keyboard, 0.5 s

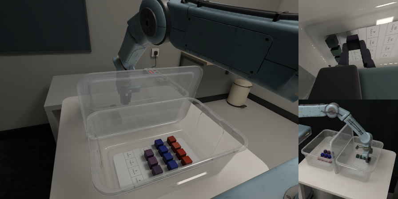R -105 384 659, -7 99 15, 92 0 39, 25. Base. Camera 441, 3 49 87, 100 -6 0

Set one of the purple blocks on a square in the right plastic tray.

> f23 x25
